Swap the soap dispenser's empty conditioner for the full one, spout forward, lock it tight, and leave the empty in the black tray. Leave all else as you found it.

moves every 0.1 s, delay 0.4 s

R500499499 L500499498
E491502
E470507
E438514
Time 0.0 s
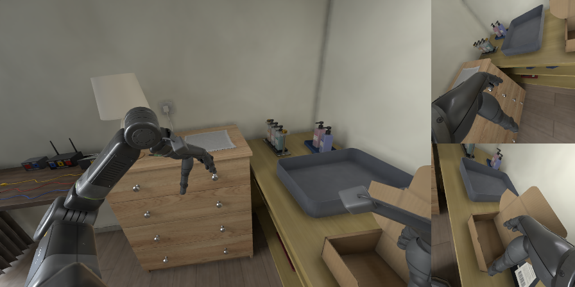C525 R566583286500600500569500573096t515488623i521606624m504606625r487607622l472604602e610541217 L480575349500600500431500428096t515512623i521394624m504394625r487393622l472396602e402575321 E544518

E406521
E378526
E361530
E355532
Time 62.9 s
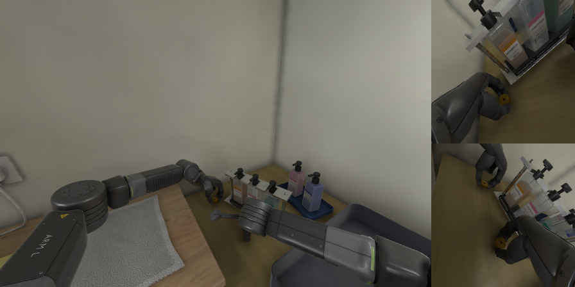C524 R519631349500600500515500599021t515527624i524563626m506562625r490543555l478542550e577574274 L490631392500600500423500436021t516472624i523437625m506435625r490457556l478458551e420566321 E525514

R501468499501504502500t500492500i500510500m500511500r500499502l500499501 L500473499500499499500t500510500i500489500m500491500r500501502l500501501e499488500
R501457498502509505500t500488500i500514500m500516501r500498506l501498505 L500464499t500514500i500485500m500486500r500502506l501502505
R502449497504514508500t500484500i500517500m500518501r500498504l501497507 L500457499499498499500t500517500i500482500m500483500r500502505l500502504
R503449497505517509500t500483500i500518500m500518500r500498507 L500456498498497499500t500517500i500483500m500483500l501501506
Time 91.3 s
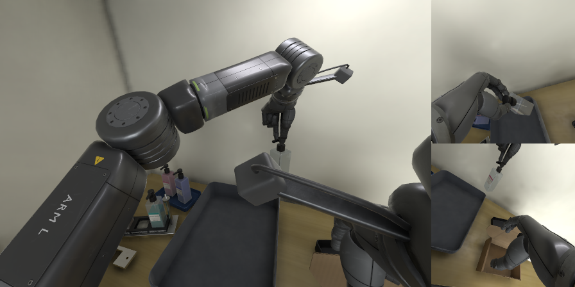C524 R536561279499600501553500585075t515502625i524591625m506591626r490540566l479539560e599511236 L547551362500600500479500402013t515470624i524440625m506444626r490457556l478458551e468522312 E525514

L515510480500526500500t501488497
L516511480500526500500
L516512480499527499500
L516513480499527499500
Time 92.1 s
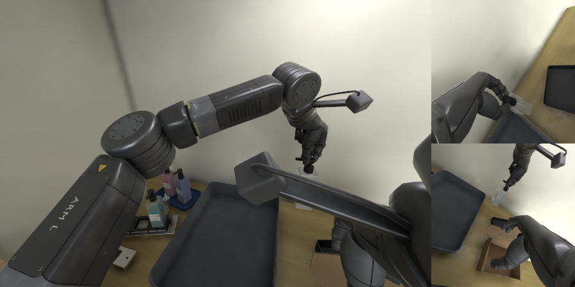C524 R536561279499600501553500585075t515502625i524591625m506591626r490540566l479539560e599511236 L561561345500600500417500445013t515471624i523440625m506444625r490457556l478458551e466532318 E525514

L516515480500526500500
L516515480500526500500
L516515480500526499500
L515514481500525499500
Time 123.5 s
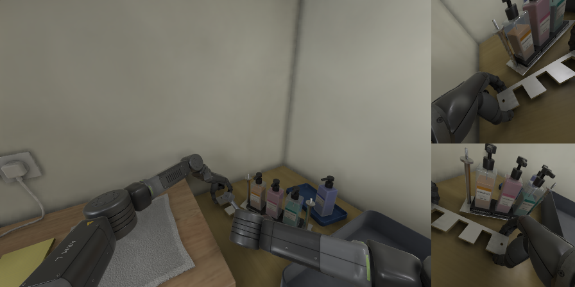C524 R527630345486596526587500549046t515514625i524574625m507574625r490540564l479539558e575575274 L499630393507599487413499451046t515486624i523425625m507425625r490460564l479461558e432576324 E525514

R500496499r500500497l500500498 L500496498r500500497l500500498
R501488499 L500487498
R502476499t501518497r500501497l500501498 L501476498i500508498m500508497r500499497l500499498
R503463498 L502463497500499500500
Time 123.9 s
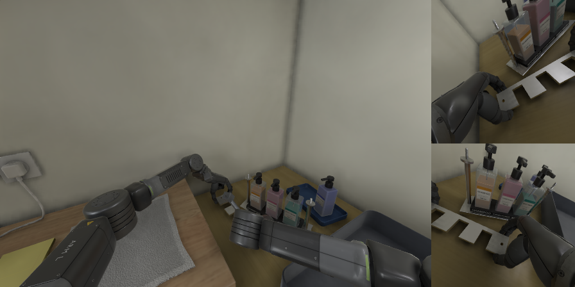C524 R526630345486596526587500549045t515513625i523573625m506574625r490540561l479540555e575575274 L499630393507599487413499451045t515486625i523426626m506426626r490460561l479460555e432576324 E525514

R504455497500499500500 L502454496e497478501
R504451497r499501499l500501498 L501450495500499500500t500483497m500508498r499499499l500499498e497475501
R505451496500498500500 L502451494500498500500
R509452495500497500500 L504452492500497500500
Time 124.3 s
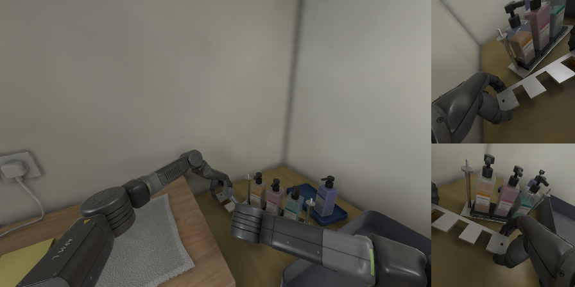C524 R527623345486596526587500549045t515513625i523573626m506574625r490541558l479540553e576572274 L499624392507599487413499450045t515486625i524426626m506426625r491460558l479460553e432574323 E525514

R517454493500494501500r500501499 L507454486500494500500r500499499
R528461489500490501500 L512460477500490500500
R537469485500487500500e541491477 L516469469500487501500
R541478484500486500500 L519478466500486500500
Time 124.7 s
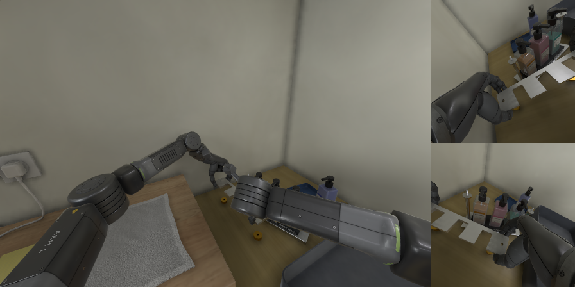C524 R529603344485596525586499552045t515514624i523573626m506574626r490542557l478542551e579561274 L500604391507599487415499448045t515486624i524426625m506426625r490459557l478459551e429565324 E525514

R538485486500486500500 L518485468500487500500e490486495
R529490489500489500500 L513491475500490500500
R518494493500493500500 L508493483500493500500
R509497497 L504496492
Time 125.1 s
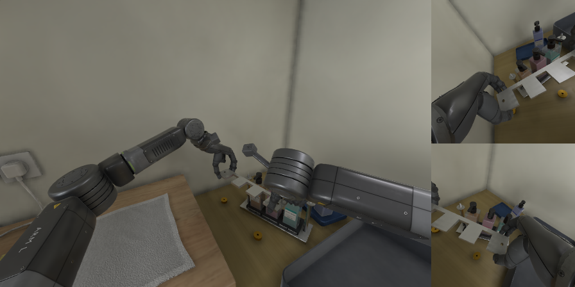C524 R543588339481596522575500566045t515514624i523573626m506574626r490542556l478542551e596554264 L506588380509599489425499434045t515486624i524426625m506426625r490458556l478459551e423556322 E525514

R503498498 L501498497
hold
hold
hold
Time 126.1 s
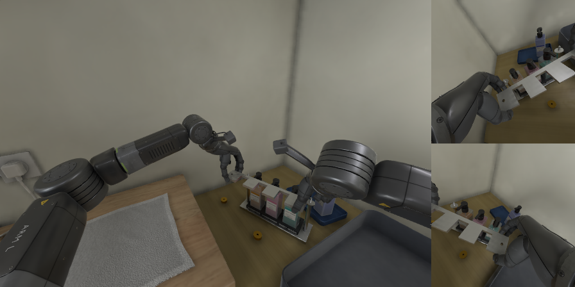C524 R551585336479596520567500574045t515514624i523573626m506574626r490542556l478542551e605554257 L510585372510599490433499426045t515486624i524425625m506426625r490458556l478459551e421552321 E525514

R534501527 L534500527
R531503524 L531502524
R520511515 L519510515
R507517505t500517497m500491497r500501499 L507518505
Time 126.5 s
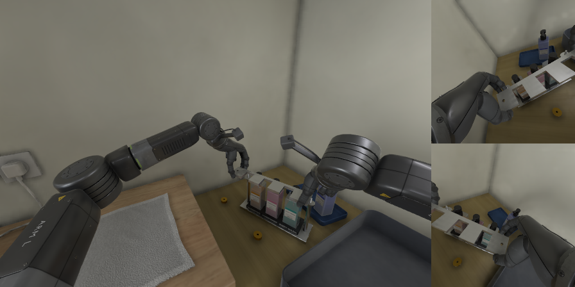C524 R559585342479596520567500574045t515514624i523573626m506574626r490542556l478542551e605554257 L517585379510599490433499426045t515486624i524425625m506426625r490458556l478459551e429552323 E525514

R499518499 L499518499e499507501
R498512497 L497512497
R499506497 L498505497
hold
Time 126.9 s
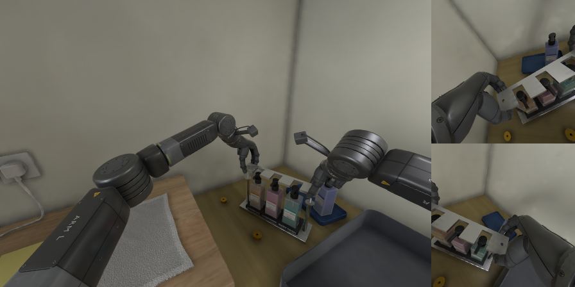C524 R568589351478596519567500574045t515514624i523573626m506574626r490542556l478542551e605556257 L527589387510599489433499426045t515486624i524425625m506426625r490458556l478459551e445553325 E525514

hold
hold
hold
R500500498 L500500498
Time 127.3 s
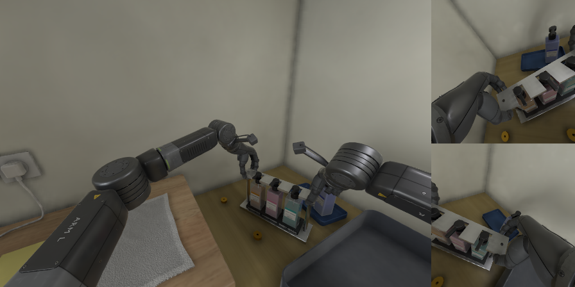C524 R568594351479596520567500574045t514513624i523573626m506573625r490543556l478542551e606559256 L527594387510599490433499426045t515486624i524425625m506426625r490458556l478459551e444556326 E525514

R500503498 L500503499
R500505499 L500504499
R501505499 L500504499
R500504499 L500504498
R500505498 L500505498
R500505498 L500504498
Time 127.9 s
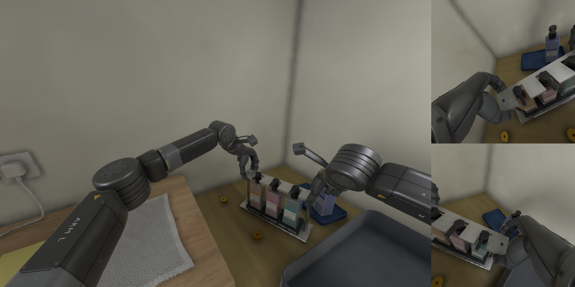C524 R568595351479596520567500574045t514513624i523573626m506573625r490543556l478542551e606560256 L527595387510599490433499426045t515486624i524426625m507426625r490458556l478459551e444556326 E525514

R501503499 L500503499
hold
hold
R500499498
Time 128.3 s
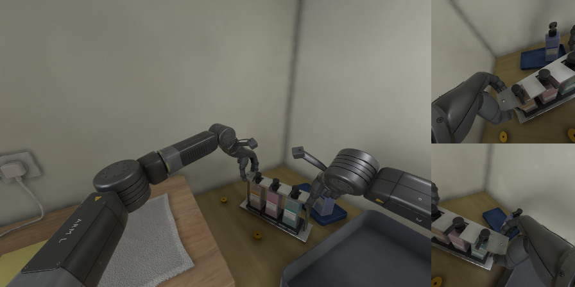C524 R568597351479596520567500574045t514513624i523573626m506573625r490543556l478542551e606561256 L527598387510599490433499426045t515486624i524426625m507426625r490458556l478459551e444557326 E525514

hold
Rt500509499i500496499m500496499 L500498498t500491499i499504499m500504499
Rt500499500i500499500m500499500 Lt501500500i500500501m500501500
R500498499i500501500m500501500 L500497499t500501500i500499500m500499500
R500497499t500499500i500502500m500502500 L500496499t500501500i500498500m500498500
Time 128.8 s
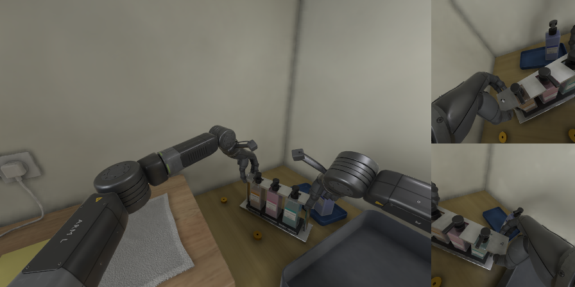C524 R568599351479596520567500574046t514513624i523573625m506573625r490543556l478542551e606562256 L527599387510599490433499426046t515486624i524425625m507425625r490458556l478459551e444558326 E525514

R500492499t500499500i500503500m500503500 L500493498t500501500i500498500m500497500
R500484499t500498500i500503500m500503500 L500489498t500502500i500497500m500497500
R499476497499496499500t500493500i500511500m500510500r500498504l500499503 L499481497t500507500i500491500m500491500r500500503l500500502
R496470494498491496500t500489500i500515500m500515500 L497472495501501501500t500512500i500486500m500486500r500501504l500501503
R495469492498488494500t500491500i500513500r500498507l501498506 L494468493502502502500t500509500r500502508l501502506
R494471492498487494500t500497500r500499505l500499503 L493468492503503502500l500501504
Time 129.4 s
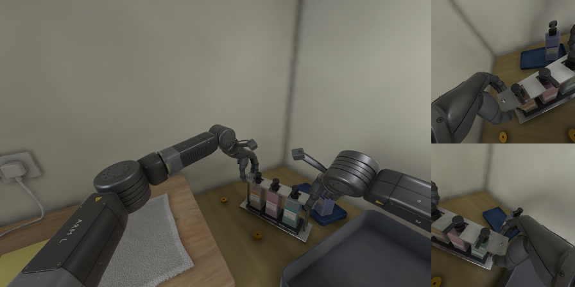C524 R568598351479596520567500574050t515511624i523575626m506575625r490543556l478542551e606561256 L527598387510599490433499426050t515488624i524423625m507423626r490458556l478459551e444558326 E525514

R495479494497489495500r500500504 L493476493502502502500t500501500e499486499
R497485496498492496500m500501500r500500502l500500502 L495483495501502502500r500500502l500500502
R498491497499495498500r500500502 L497490497r500500502
Rr500500502
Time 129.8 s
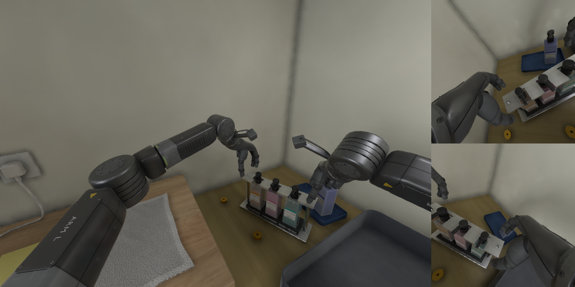C524 R567587349481597516559498581073t514501624i524589626m506589625r490541560l478540554e606555256 L526588386509599491432500427072t515498625i524410626m507410626r490459560l478460554e443553325 E525514

Rl500500502 L500497499501500500500l500500502
Rr500500501
hold
Rl501500501 Li499499500m500501499
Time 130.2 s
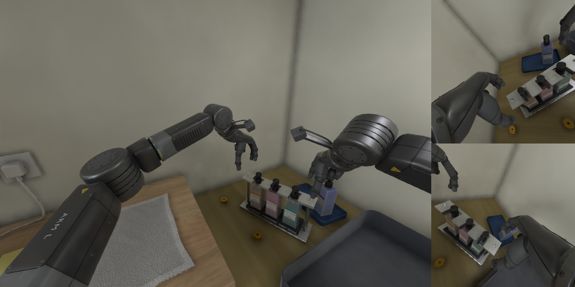C524 R566580347485598511548498588075t514502624i524591626m506591625r490540565l478540558e605551256 L523580384506600493430499429075t515499625i524409626m507408626r490460565l478460558e442549325 E525514

Lt500503500i497495500m499513497
Lt500508500i495490500m498535482
Lt500511499i493488498m499542463
Lt500510499i494491498m501533454l501501500
hold
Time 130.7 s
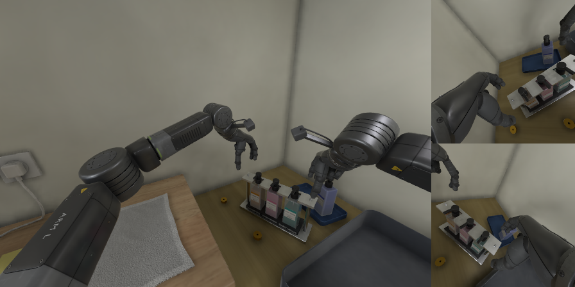C524 R566580347485598511548498588075t514502624i524591626m506592625r490541566l478539559e605551256 L523580384506600494430500429075t515499625i524409626m507409626r490460566l478460559e442549325 E525514

Lt500503499
Lm500501495
hold
hold
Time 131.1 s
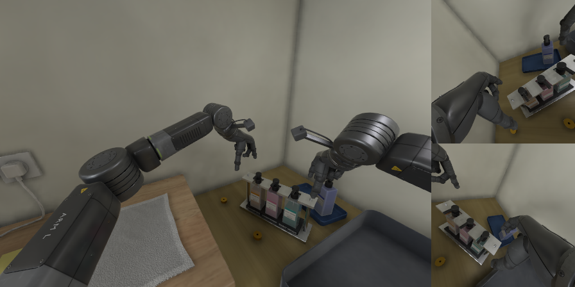C524 R566580347485598511548498588075t514502624i524591626m506592625r490541566l479539560e605551256 L523580384506600494430500429069t515510624i516397625m506455583r490460566l479461560e442549325 E525514

hold
Rt501499500i500501500m500499500
Rt501496500i498505500m499484495
Rt501491500i495510499m499462479
Rt500488499i493512498m500457461
Rt500490499i494509498m500469459
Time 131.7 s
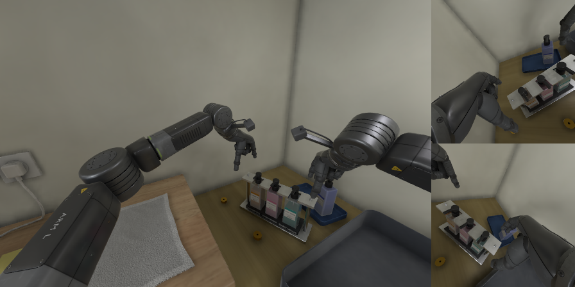C524 R566580347485598511548498588075t515502624i524591626m506591625r490541566l479539560e605551256 L523580384506600494430500429071t515512623i515396624m506456574r490460566l479461559e442549325 E525514

hold
Rm501497489
Rm501499494
Rm500500495
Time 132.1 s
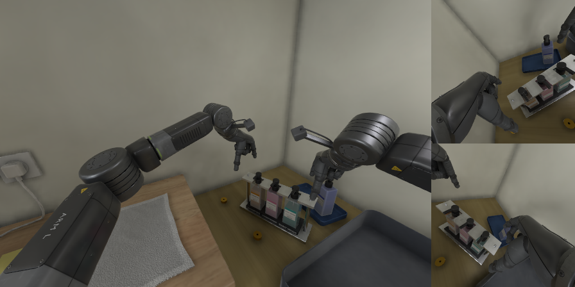C524 R566580347485598511548498588070t515491624i518603624m505550597r490541566l479539560e605551256 L523580384506600494430500429071t515512623i515396624m506456574r490460566l479461559e442549325 E525514

hold
Rt500503501i500498501 Lt501498501i500501500
R494499497500498499500t500510502i500488502 L495500497t500489501i499506501
R484500494499495498500t500516501i500483501 L487501496501501501500t500483501i499511501
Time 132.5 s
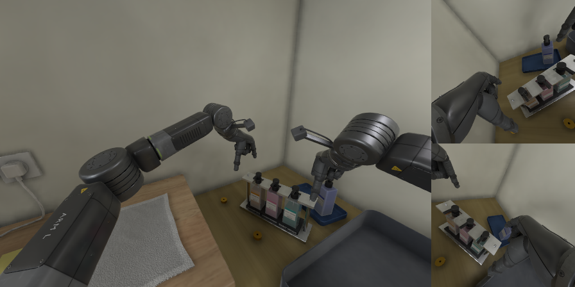C524 R566580347485598511548498588071t515488623i516605624m506543577r490541566l479539560e605551256 L523580384506600494430500429071t515512623i515396624m506456574r490460566l479461559e442549325 E525514

R468502491498491496500 L474503496502502502500i500510500
R453504488497487494500t499509500i499490500 L463506495502503503500t500489500
R444508490497485493500 L459515501502504503500i500507499
R442514495497485493500t500503500 L462524511503504503500t500493500i500501500e476512496
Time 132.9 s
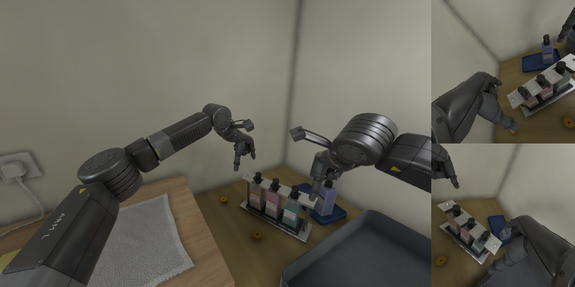C524 R564580347486598510546497589062t515494625i516598626m506543574r490541566l479539560e605551256 L522581384506600494430500429062t515506624i515402626m506456574r490460566l479461559e441549325 E525514

R448525502497487494500t500507500i500494500m500500499r500500499l500500499 L472534518t500489500i500507501m500500498r500500498l500499498e488515499
R455535509498489495500t500500499i500500499m501500500r500499500l500499500 L481541519501501501500t500499500i500503500m500500501r499500500l500499500e495518501
R467544511499493497500t500499500i500499500 L490546514501501501500t500497500i500506500m500500499r500500499
R480551507499496498500t500500499i500503500m500500501r500500501 L496547507t500505500i500498499m500500501r500500501l500500501
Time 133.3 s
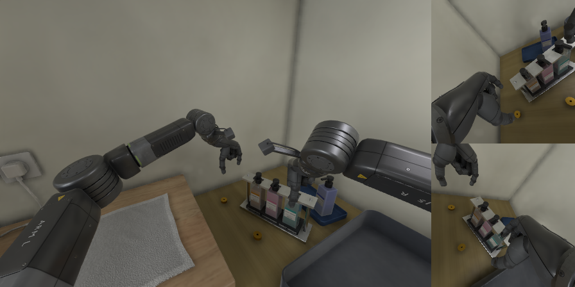C524 R545583343493600504529498596044t515505625i515585626m506543574r490541566l479539560e599550261 L507585384502600497426500432043t515492624i515412625m506456574r490460566l479461559e429552323 E525514

R490550503t500502500 L500543501i500499500
R497546500501499500500t500502500 L500537498
R500536498 L500527498
R501525498 L501518498
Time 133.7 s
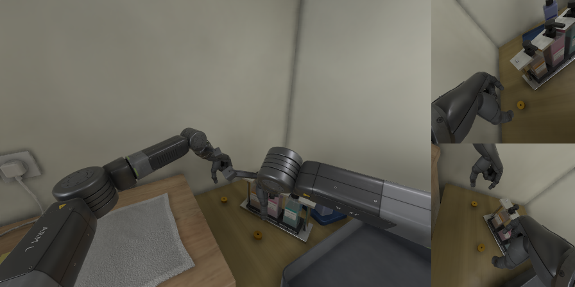C524 R528599346500600500515500599041t515507624i515583625m507543574r490540566l479539560e587554269 L500603391500600499425499434035t515487624i515417626m506456574r490460565l479460559e425559322 E525514

R501513499 L501510498
R501504499
hold
hold
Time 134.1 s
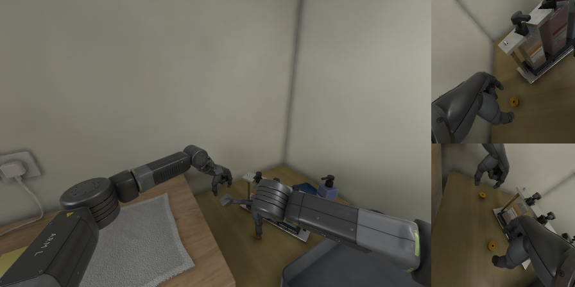C524 R526619346500600501514499599040t515509624i515584625m506543575r490540566l479539560e585565271 L500619391500600499425499434039t515490624i515416626m506456574r490460566l479460559e425567322 E525514

hold
R500499499
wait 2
R501500499 L501500499t500499500i500499500
R501506499t500505500i500495500 L501506499t500495500i500504500
R502513500 L501513499e504504501
R503518501499500500500i500495500 L501518500e505506501
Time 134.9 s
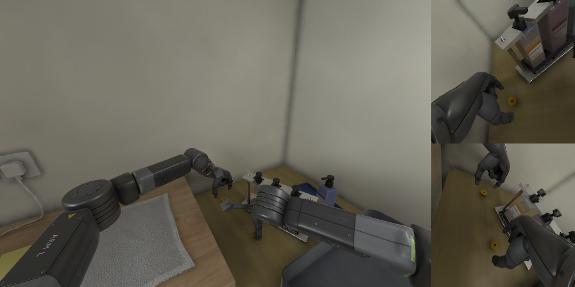C524 R526620347500600501514499599040t515509624i515584625m506543575r490540566l479539560e585566271 L500620391500600499425499434039t515490624i515416626m506456574r490460566l479460559e425568322 E525514

R503520502t500504500i500495500 L502519500501501500500t500496500i500504500e505508501
R502516501500499501500i500495500 L501517499i500505500
R500512499t500503500i500495500 L501513499t500497500i500505500
R501505498t500504500i500495500 L500505499t500497500i500506500
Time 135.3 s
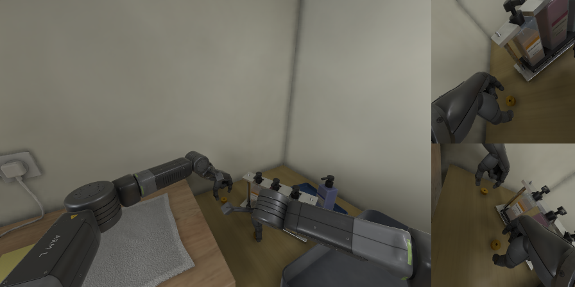C524 R527624347500600500514500599034t515513624i515580625m506543575r490540566l479539560e585568271 L500624392500600499425499434034t515486624i515419626m506456574r490460566l479460559e425569323 E525514

Rt500504500i500495500 Lt500496500i500506500
Rt500504500i500494500 Lt500496500i500507500
R500499499t500504500i500494500 Lt500496500i500507500
Rt500504500i500494500 Lt500496500i500507500
